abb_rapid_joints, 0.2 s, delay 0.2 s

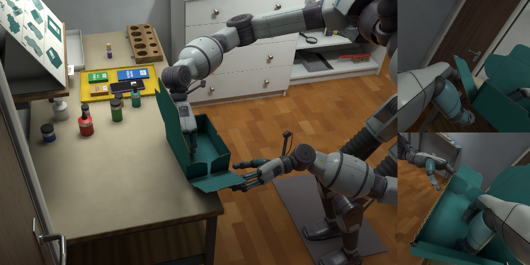R joints 89 36 -68 84 93 -66 -49, 761 -64 823, 0 0 -100, 5 100 0, 54, tips 21 21 153, 30 96 154, 5 95 154. L joints 16 16 -26 121 -60 -46 134, 632 108 810, 86 -40 -31, -48 -85 -24, 84, tips 21 -6 153, 29 -110 155, 6 -110 154. Torso joints 430. Base. Camera 1041 1091 1913, -20 -73 -66, -97 25 2
T_ROB_R: MoveAbsJ [88.9,35.5,-67.9,84.3,93.4,-65.6,-48.8], vmax, fine, tool0;
T_ROB_R: g_MoveTo 54.3;
T_ROB_R: Set_thumb [21.4,20.7,153.2];
T_ROB_R: Set_index [29.8,96.1,154.2];
T_ROB_R: Set_middle [5.4,94.7,154.2];
T_ROB_L: MoveAbsJ [15.5,16.0,-26.2,121.0,-59.6,-45.9,133.5], vmax, fine, tool0;
T_ROB_L: g_MoveTo 83.5;
T_ROB_L: Set_thumb [21.0,-6.0,153.5];
T_ROB_L: Set_index [29.1,-109.8,154.7];
T_ROB_L: Set_middle [5.8,-110.1,154.3];
Set_torso [430.1];
Set_base [0.0,0.0,0.0];

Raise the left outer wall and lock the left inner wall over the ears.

T_ROB_R: MoveAbsJ [88.1,35.4,-68.0,83.5,93.3,-65.0,-49.9], vmax, fine, tool0;
T_ROB_R: g_MoveTo 39.5;
T_ROB_R: Set_thumb [21.5,23.3,153.3];
T_ROB_R: Set_index [30.0,92.9,154.2];
T_ROB_R: Set_middle [5.4,94.0,154.2];
T_ROB_L: MoveAbsJ [24.0,23.2,-31.2,126.7,-45.1,-55.1,108.7], vmax, fine, tool0;
T_ROB_L: g_MoveTo 84.1;
T_ROB_L: Set_thumb [21.1,-6.0,153.5];
T_ROB_L: Set_index [29.6,-110.5,154.7];
T_ROB_L: Set_middle [5.8,-110.6,154.3];
Set_torso [429.1];
